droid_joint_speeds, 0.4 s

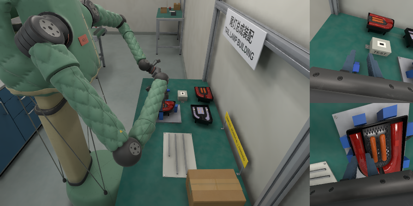R joints 39 25 -72 115 45 -101 78, 535 41 881, 0 0 -100, 0 100 0, 23. L joints 26 75 -73 130 -20 -54 -83, 576 380 915, 85 -1 -53, -1 -100 0, 30. Torso joints 853. Base. Camera 537 -925 1616, -3 81 -58, 100 4 0

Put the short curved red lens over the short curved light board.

[0.00, 0.00, 0.00, 0.00, 0.00, 0.00, 0.00, 0.66, 0.00, 0.00, 0.00, 0.00, 0.00, 0.00, 0.00, 0.73, 0.000, 0.000, 0.000, 0.000]
